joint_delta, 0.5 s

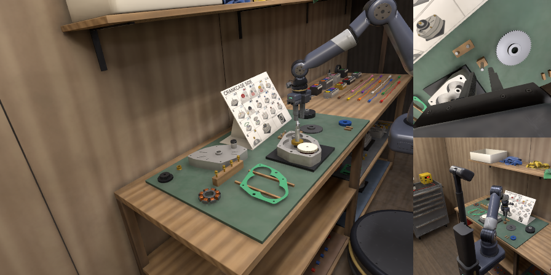R joints -27 44 75 0 61 41, 516 229 114, 0 0 -100, -26 -97 0, 30. Torso joints 529. Base. Camera 8 1362 581, 65 -65 -40, -74 -66 -13

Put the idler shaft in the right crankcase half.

R500532512500457500500 B500500500
